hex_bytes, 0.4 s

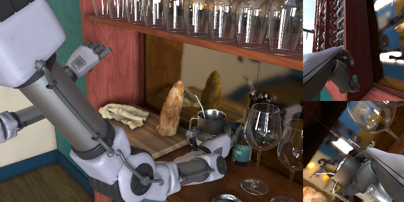R 185 463 927, -8 0 100, 100 -1 8, 84, tips 15 -1 125, 25 98 126, 5 97 126, -15 96 122, -38 94 107. L -164 267 1112, 37 -14 92, -64 68 36, 16, tips 15 -25 108, 23 -68 109, 5 -43 74, -11 -40 66, -27 -37 60. Base. Camera 1486, 0 37 93, 100 0 0

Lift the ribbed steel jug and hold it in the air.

8357FF8008008008004DB80B8F97D87F677680E8007837F780D7B980A8047C680A800800800800800800D44800800800800800800800800800800800800800800800800800800
